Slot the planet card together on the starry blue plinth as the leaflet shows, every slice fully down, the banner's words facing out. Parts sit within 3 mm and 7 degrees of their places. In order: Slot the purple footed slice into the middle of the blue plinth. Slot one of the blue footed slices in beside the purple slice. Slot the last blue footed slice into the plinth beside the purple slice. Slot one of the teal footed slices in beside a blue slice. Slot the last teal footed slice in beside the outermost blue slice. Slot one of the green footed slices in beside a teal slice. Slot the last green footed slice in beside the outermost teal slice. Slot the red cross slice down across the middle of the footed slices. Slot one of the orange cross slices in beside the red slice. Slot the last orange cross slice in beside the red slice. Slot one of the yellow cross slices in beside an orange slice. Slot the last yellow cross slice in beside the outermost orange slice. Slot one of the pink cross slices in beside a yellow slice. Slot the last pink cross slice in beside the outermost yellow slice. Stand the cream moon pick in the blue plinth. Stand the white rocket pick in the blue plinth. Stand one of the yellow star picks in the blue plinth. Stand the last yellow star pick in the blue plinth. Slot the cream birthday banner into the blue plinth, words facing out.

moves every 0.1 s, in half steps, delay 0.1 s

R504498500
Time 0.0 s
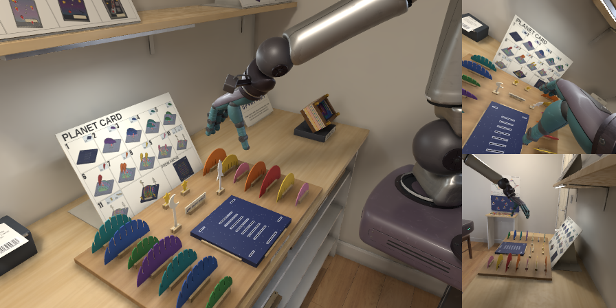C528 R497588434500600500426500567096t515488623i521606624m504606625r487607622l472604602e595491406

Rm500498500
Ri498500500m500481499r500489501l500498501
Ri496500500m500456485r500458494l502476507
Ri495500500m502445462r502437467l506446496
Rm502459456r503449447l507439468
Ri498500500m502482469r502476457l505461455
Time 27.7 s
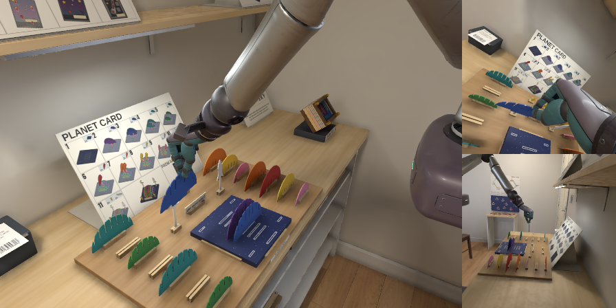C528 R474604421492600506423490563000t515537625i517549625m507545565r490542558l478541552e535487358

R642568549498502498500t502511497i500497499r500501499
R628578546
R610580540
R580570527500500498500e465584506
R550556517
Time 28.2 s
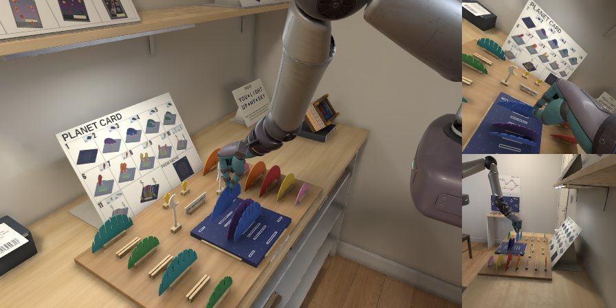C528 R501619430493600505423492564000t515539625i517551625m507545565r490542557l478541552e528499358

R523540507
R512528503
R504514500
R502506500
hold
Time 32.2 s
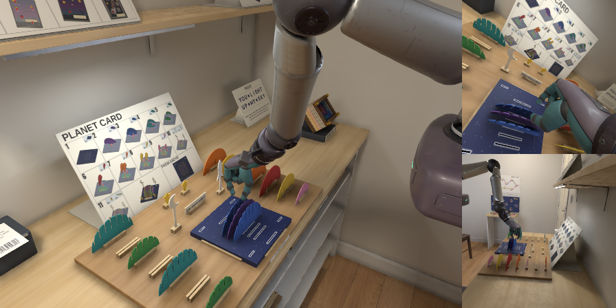C528 R504626433500600499424501565013t515528624i515566626m506544571r490539562l478540555e526502366

R462442438504500504500m500500502r500500502
R442450405504498504500r500500502l500500502
R422470379505498507500m500500502r500500502e538486385
R415492368505498507500e536514373
R414516364507498507500r500501501l501500501e532548367
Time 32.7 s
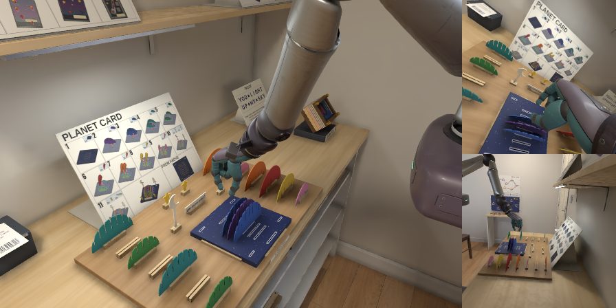C528 R495616420497600501424497565011t515529624i515565626m506544573r490539565l478540558e532494354

R414534366505498507500r500501501e531568375
R423550377505498507500e525584394
R433558392505498507500l500499501e524592408
R454556423e517584433
R471548451e511568457
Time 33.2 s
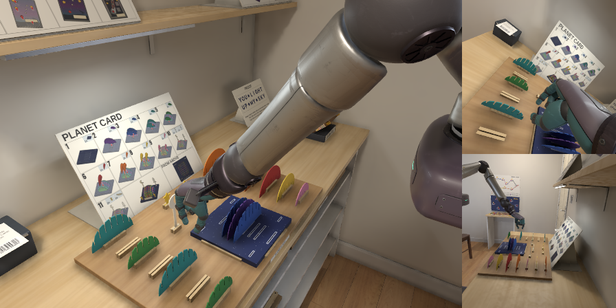C528 R477623393493600505423491564011t515529624i515565626m507544574r490540566l479540559e538507329

R488536479e502548480
R497526492e499532492
hold
R502506500
hold
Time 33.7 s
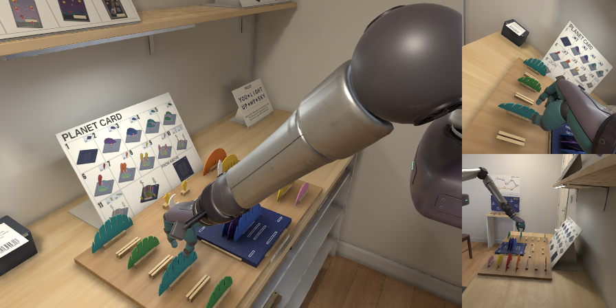C528 R473631386492599506423490563011t515529624i515565626m507544574r490540566l478539559e539517324

hold
hold
R502508500t500505500i501494500
R502516500
R502520500t500505500i501494500
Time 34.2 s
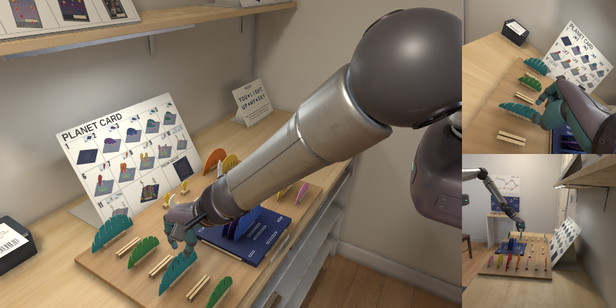C528 R473633386492599506423490563006t515532625i516561626m506544574r490540566l478539559e539519324

R502514500t500505500i501494500
Rt500505500i500494500
Rt500505500i500494500
Rt500505500i501495499
Rt500505500i501496499
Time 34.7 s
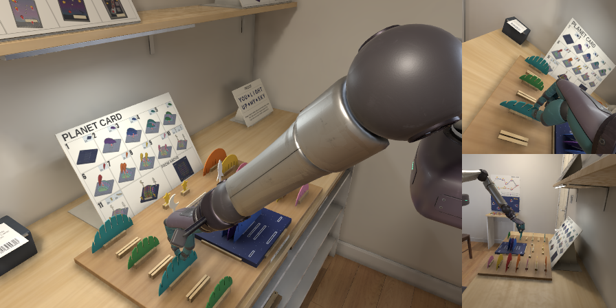C528 R472635386492599506423490563000t515538625i516554626m506544574r490540566l478539559e538521324

Rt500502499i501496499
Rt500506497i501492497m500499498r500500498l501500499
R502496502t500507497i501490497m500500497r500500497l501500497
R502492502t501508497m500500497
R502486502m500500497r500500497l501500497
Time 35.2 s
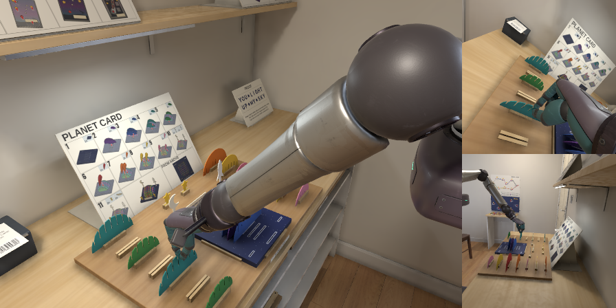C528 R472634387492599506423490563000t515539624i517551626m506544571r490540563l479539557e538520324

R504480500m500500497r500500497
R504472500i501493498m500500497l500500498
R506462503m500500497r500500497l500500498
R515448512
R531434525m500500497r500501498l500501498
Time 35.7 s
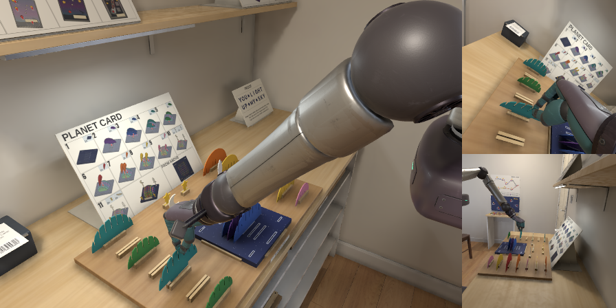C528 R473628387492599506423490563000t515538624i517550625m507544567r490540559l479539554e539514324

R555418546
R578408565500500502500
R598410583i501494498m500501499r500501499l500501499
R613422594502500502500e510426537
R622446601e496456540
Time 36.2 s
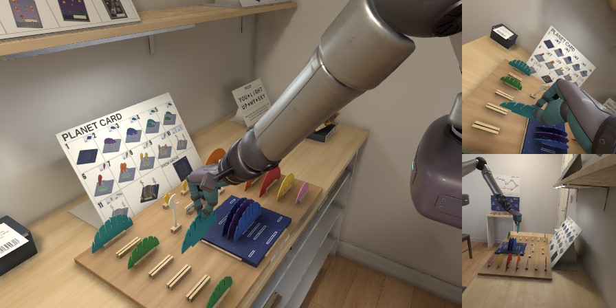C528 R489611401491599506423489563000t515538624i517550625m507545564r490541558l478541552e542496331

R626474604e477490544
R620510599
R609544592500502502500
R587576574
R565592553e438628534
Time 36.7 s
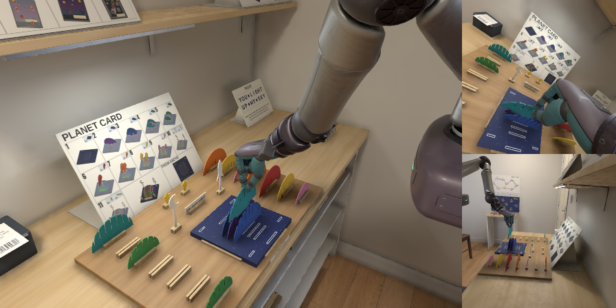C528 R512614420490599507424488564000t515538624i517550625m507545564r490542558l478541552e533503341

R541588531e457618522
R523570514
R512548505
R504530502
R504516502
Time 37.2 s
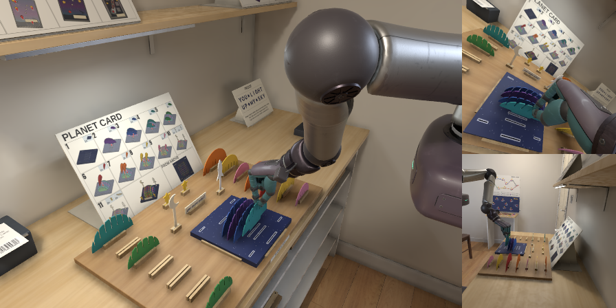C528 R517627424490599507424487564000t515538624i517550625m507545564r490542558l478541552e527520345

hold
hold
hold
R502500500t502509497i501495498r499501499
R500502502498500500500
R500506504494502501500
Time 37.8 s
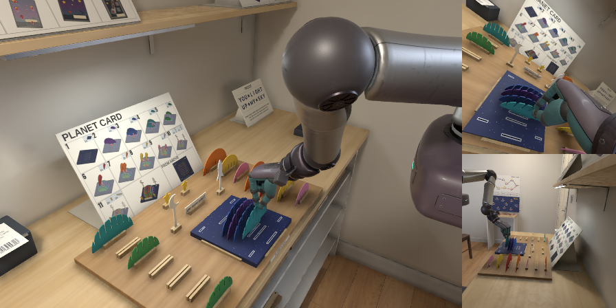C528 R517629424490599507424487564000t515538624i517550625m507545564r490542558l478541552e526522345

R500510504
R502512502
R502512500
R502512500
R502512500
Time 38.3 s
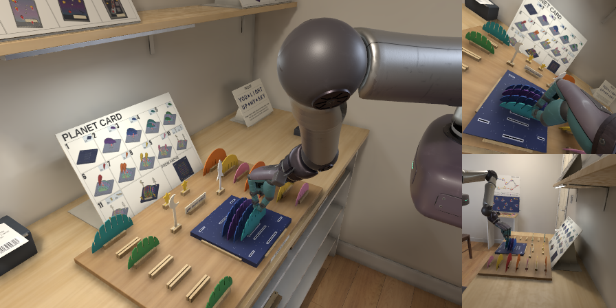C528 R517631425489599504425489565000t515538624i517550625m507545564r490542557l478541552e525523347

R504512502
R504498500
hold
hold
hold
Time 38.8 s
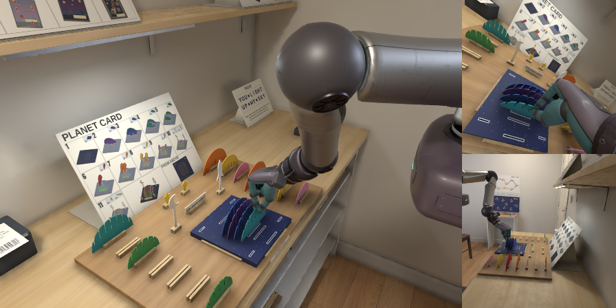C528 R517632425489599504425489565000t515538624i517550625m507545564r490542557l478541552e525523348

hold
hold
R502494502498502498500
R502492502
R502490502t503510497
R502494502498500498500
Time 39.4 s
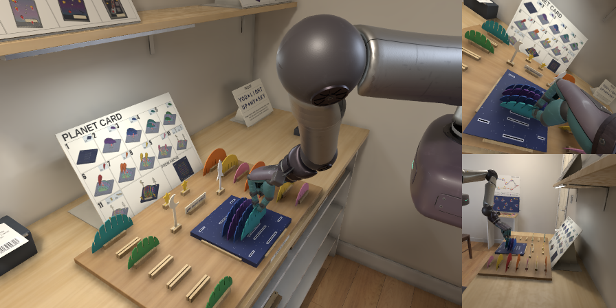C528 R517631425490599504425490565000t515538624i517550625m507545564r490542557l478541552e525522348

hold
hold
hold
hold
R504502500
R504504500
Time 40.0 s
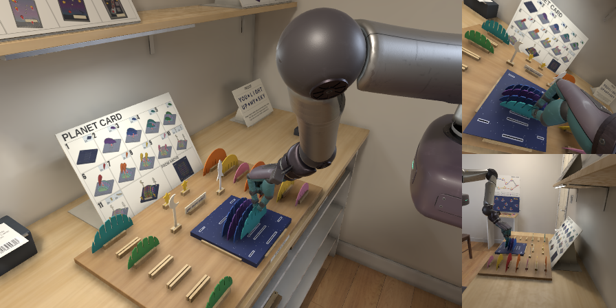C528 R517631425491600503425491565000t516538624i517550625m507545564r490542557l478541552e525520349

R504508500
R502510500
R502512500
R502512500
R504510500
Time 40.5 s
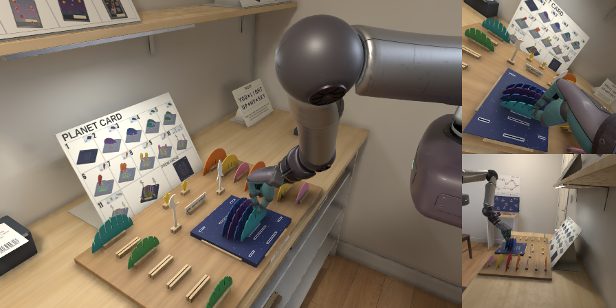C528 R517633425491600503425491565000t516538624i517550625m507545564r490542557l478541552e525522349

hold
hold
R502498500
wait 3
R502500500t501508498i500497499
Rt500503500i500499500
Rt500499500i500501501
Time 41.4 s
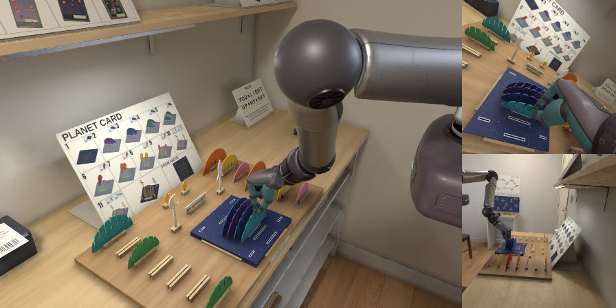C528 R517634425491600503425491565000t515537625i517550625m507545564r490542557l478541552e525523349

R504496500t501497500i500503501
R506488499t501495499i500504501
R506478499t500487499i497518501m500499504r500500503l500499503
R506466499t499490500i497518501m500499507r500499504e507472491
R502456500t499497500i498510499m500499507
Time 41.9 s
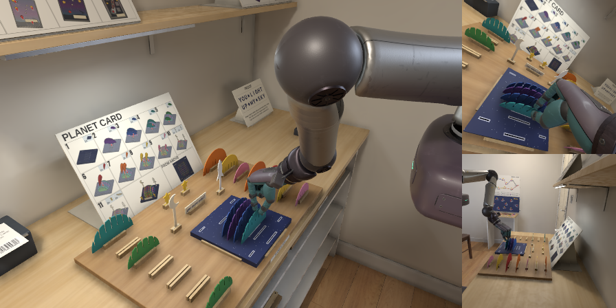C528 R518632425491600503425491565009t516528624i516560627m507544566r490542559l478540553e525520349

R490448499m500499504r501497504l501498503
R472444499t500503500i500499499m500500503r500498504l501498503
R436444493l501499503
R401444489502498500500t500501500m500500502r500500502
R371450486e524432497
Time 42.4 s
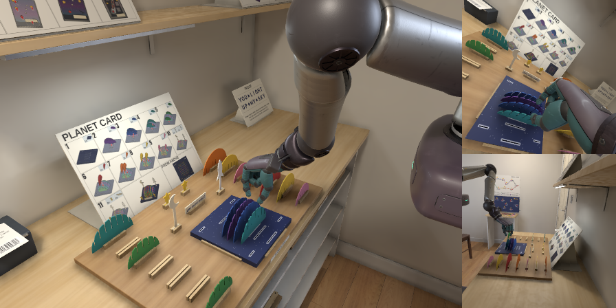C528 R513622424491600503425491565011t515528624i515565626m507543573r490539564l479538558e527510348

R355460485r500501501l500501501e517448506
R349472486r500501501
R345482485502500500500
R345492485
R345500484502498500500
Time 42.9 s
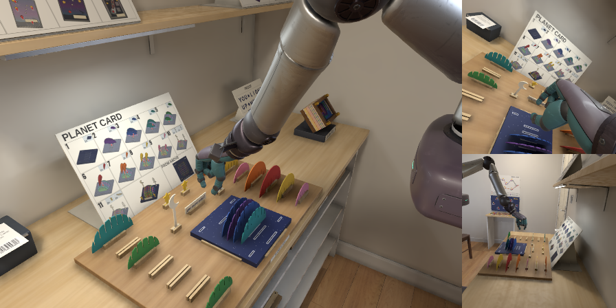C528 R479615421492600504424491565011t515529624i515565625m507543574r490540566l478539559e530498353

R345510484502498500500
R347518484
R349528484502498500500
R353536484
R369546488502498502500
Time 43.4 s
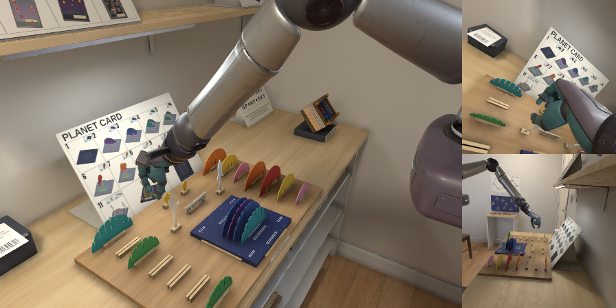C528 R446618418492600505423491563011t515529624i515565625m507543574r490540566l479539559e524508368

R388552490
R424550492
R456544493
R484534496
R496526500
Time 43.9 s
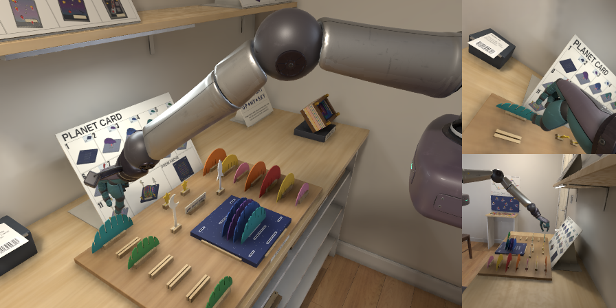C528 R427628416492600506423490563011t515529624i515565625m507543574r490540566l479539559e520525376

hold
hold
R504500500
hold
hold
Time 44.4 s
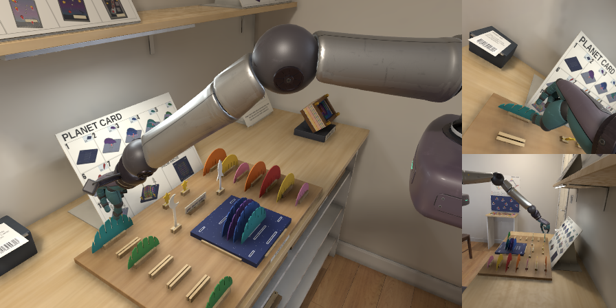C528 R426631416491599506423490563011t515529624i515565625m507543574r490540566l479539559e520528376

hold
R504508500t500505500i501495500
R504518500
R504520500500502500500i501494500
R504514502t500504500i500495500
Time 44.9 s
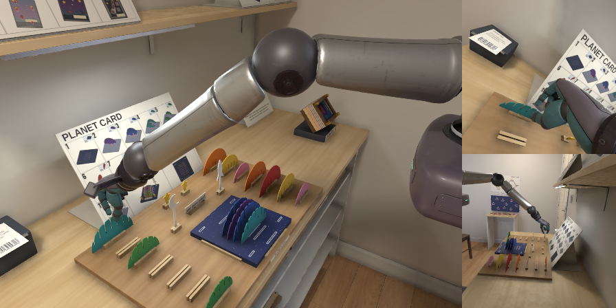C528 R426633416492599506423490563004t515533624i516561626m507543574r490540566l479539559e520529376

Rt500504500i500495500
R504502500t500504500i501494500
Rt500504500i501494500
Rt500504500i501495500
Rt500504500
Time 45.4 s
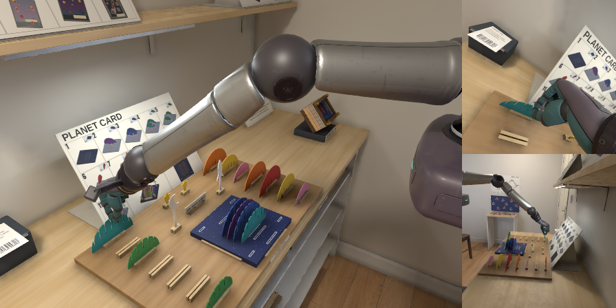C528 R426635416492599506424490564000t515538625i517553626m507543574r490540566l479539559e520531376

Rt500502499i500496499
R504494500t501506497i501492497m500500498r500500498l500500499
R504492500i501491497m500500497r500500497l501500497
R502486500t501508497m500500497
R502480500m500500497r500500497
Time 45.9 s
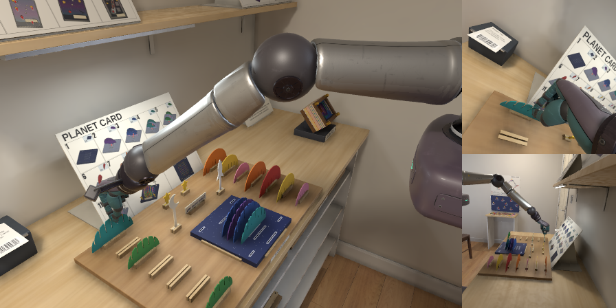C528 R427634416492599506424490564000t515539624i517551626m507543571r490540563l479539557e520530375

R502472500m500500497r500500497l500500498
R504462500m500500497l500500498
R508448501m500500497r500500497l500501498
R514432503e507434507
R533408508m500500497r500501498l500501498e516400504
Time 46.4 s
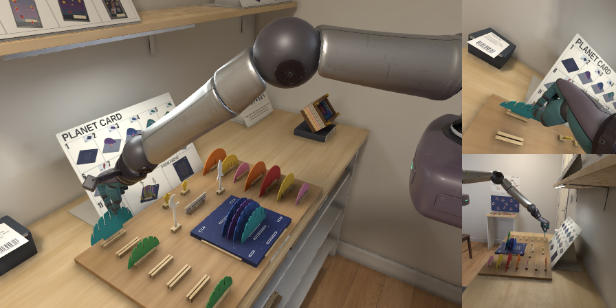C528 R427627416491599506424489564000t515539624i517551626m507543567r490540560l479540554e520525375

R555390516500500498500e526376499
R586390523
R612402528498500498500m500501499r499501499l500501499
R635430534
R647454540496500496500
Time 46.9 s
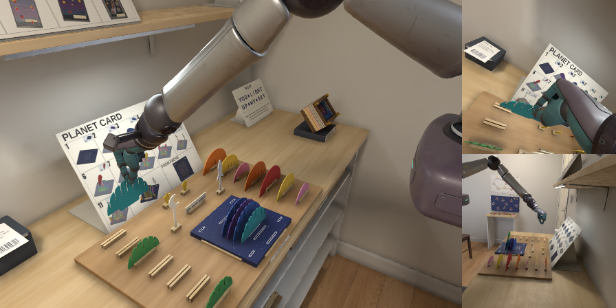C528 R442606420492599506424490564000t515539624i517551626m507544564r490542558l478541552e526500373

R655482541
R655504541
R655526539498500496500
R649540538498500496500
R645558538
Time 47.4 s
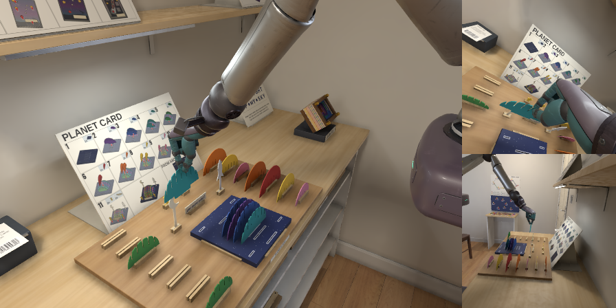C528 R473605428494600505423492564000t515539624i517551626m507544564r490542558l478542552e533487367

R635572536498500498500
R615582532498500498500e462578498
R592582526498500498500e462586502
R561572516
R535558508
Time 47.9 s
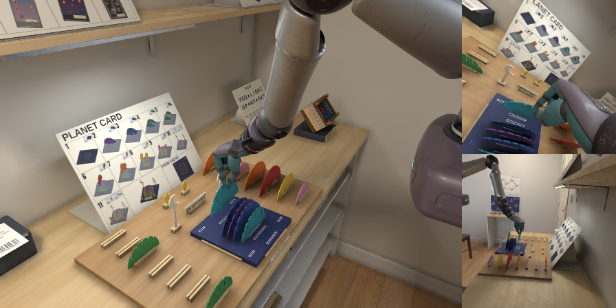C528 R498621435496600503423495564000t515539624i517551626m507544564r490542558l478542552e527499365

R516540504
R506528501
hold
R502506500
hold
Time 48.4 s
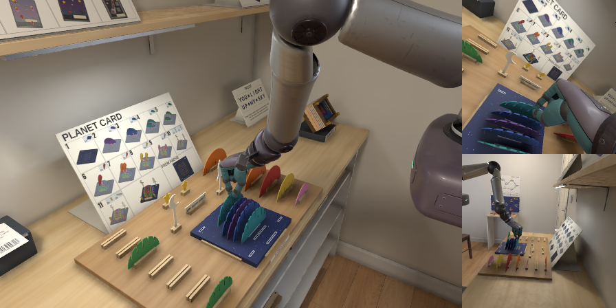C528 R501628435496600503423495564000t515539624i517551626m507544564r490542558l478542552e524508366

hold
R502500500
R504506500500500502500
R504510502500500504500
R504512502
R502512502
R502510500
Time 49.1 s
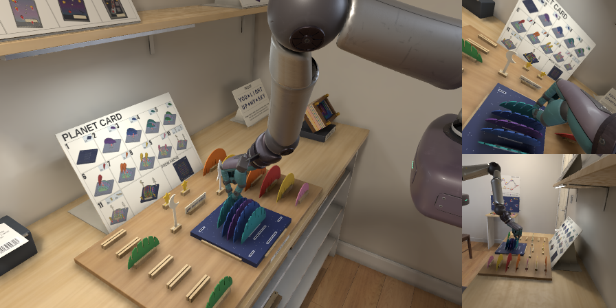C528 R501630435495600503423494564000t515539624i517551626m507544564r490542558l478542552e523510366

R504510498
R504510498
R504510500
hold
hold
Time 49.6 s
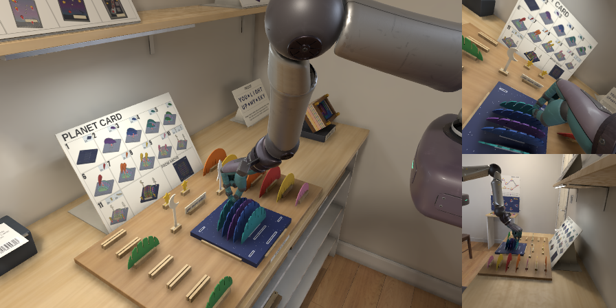C528 R501633435495600503423494564000t515539624i517551626m507544564r490542558l478542552e523513366

R502500500
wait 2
Rt501507498
Rt500503499i500497499
R502500500t500499500i500501500
Rt500498500i500502500
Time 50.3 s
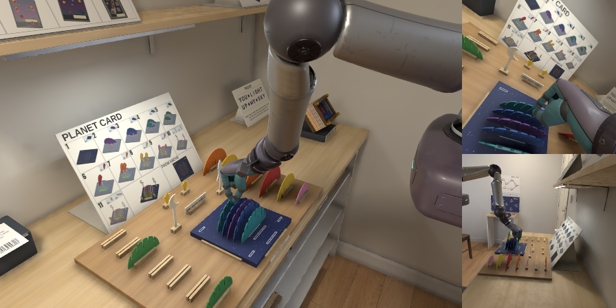C528 R501633435495600503423494564000t515538624i517552626m507544564r490542558l478542552e523513366

R502496502t500496500i499504500
R500488502t500489500i498516500m500499503r500500502l500500502
R500476504t500491500i498512500m500499505
R500464502t500495500m500500504r500499506l501498504
R502456500i500501500m500500502l500499503
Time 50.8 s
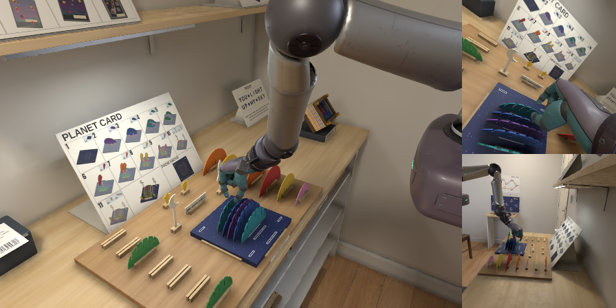C528 R500630436494600503423494564011t515528624i515565626m507543569r490541560l478541554e523510366

R503448488m500500502r500499505e518450486
R501442472r500500502l500500502e524446466
R499442436502500502500m499500502r500500502e531448431
R495448399m499500502e543450400
R494464367m500500502l501500501e552466373
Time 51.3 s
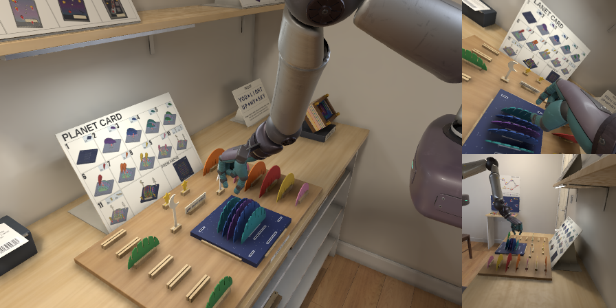C528 R500620429494600504423493564011t515529624i515565626m506543571r490541565l478540558e527502361

R492482348502500502500m500500502
R493502342m500500502
R493518342502500502500m500500502l500499501
R494532347
R494546352502498500500
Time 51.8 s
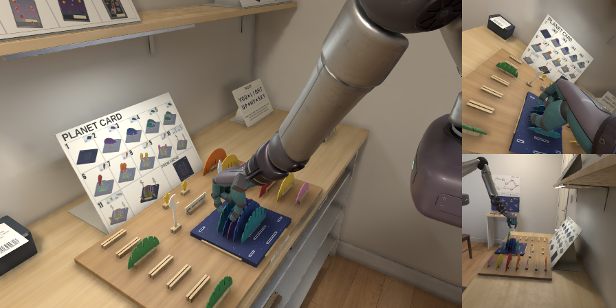C528 R497619394492600505423491564011t515529624i515565626m506543574r490541566l478539559e543501326

R494556367
R496562389502500502500
R498558423
R501550456
R502536482
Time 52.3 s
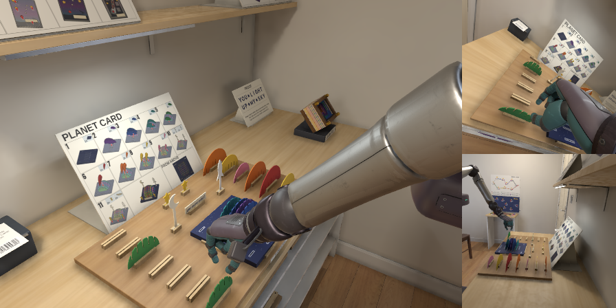C528 R496630373492599506423490563011t515529624i515565626m506543574r490541566l478539559e554513309

R500526496
hold
hold
R502500500
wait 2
R502508500t500504501i501494500
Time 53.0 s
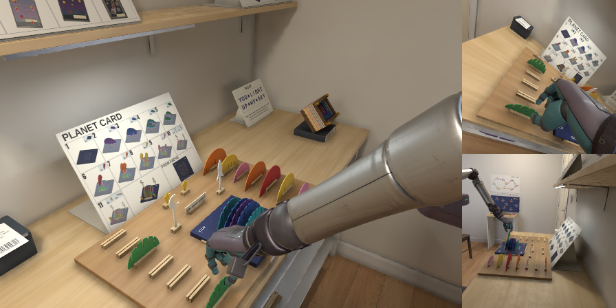C528 R496635371492599506423490563011t515529624i515565626m506543574r490541566l478539559e555519307

R500518500
R500520500t500505500i501493500
R502516502t500506500i500494500
R502508502t500506500i500494500
Rt500505500i501493500
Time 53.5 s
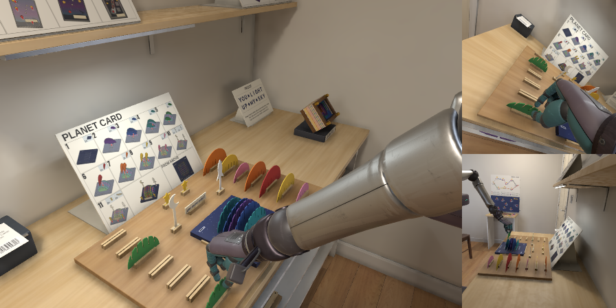C528 R495638371492599506423490563000t515536625i516556626m506543574r490541566l478539559e555522307

R502500500t500506499i501495499
Rt500503499
Rt501507498i501494498m500500499r500500499
Rt501510497i501494498m500500497r500500497l501500497
R502496500
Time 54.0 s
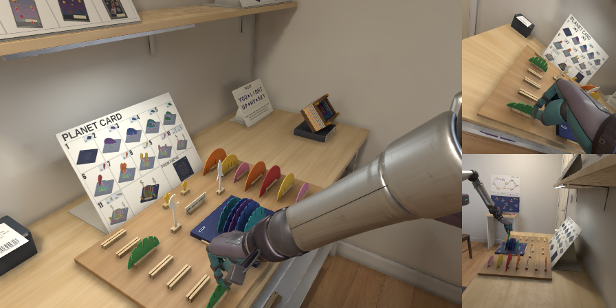C528 R495638371492599506423490563000t515538625i517550625m506543573r490541565l478539559e555523306

R502492500t501509497m500500497r500500497
R502486500m500500497r500500497l501501498
R502480502
R502474502m500500497r500500497l500501498
R505466507e508472499
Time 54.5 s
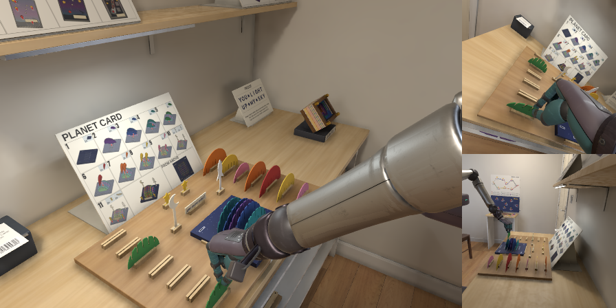C528 R495636371491599506423490563000t515538625i517550625m506543569r490540561l479540555e555521307

R512456521m500500497r500501497l500501498e501464508
R522448541e494454515
R538442574502500502500e474446535
R553444602m500501499r500501499l500500499e458450550
R567452628504500504500e441466564
